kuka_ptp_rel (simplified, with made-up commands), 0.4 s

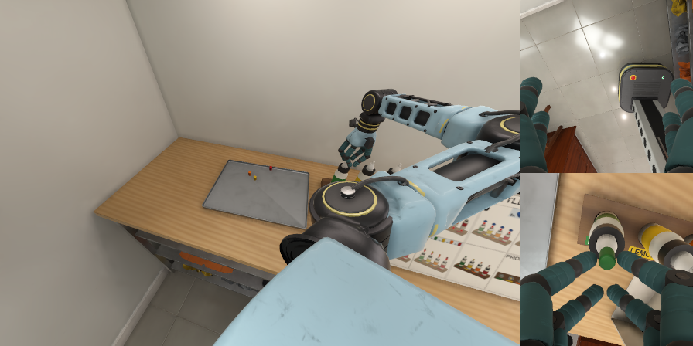R joints 71 135 -85 93 103 -80 97, 111 -674 204, 0 0 -100, -76 -65 0, 17, tips 19 -16 130, 19 17 131, -19 8 131, -19 -11 131. L joints 105 70 -94 103 -83 98 -57, 454 342 265, 0 0 -100, 0 -100 0, 112, tips 19 66 131, 19 -66 131, -19 -66 131, -19 66 131. Torso joints 782. Base. Head -54 44. Camera 99 -68 626, 42 -58 -70, -81 -58 0

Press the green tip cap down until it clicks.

R: PTP_REL {A1 0.12, A2 -2.73, A3 -1.06, A4 -2.94, A5 -0.20, A6 0.90, A7 -0.46}
R: GRIP(53.7)
R: SET_thumb({thumb_x 0.0, thumb_y -10.1, thumb_z 0.2})
R: SET_index({index_x 0.0, index_y 9.0, index_z 0.0})
R: SET_middle({middle_x 0.0, middle_y 15.9, middle_z 0.0})
R: SET_ring({ring_x 0.0, ring_y -14.6, ring_z 0.0})
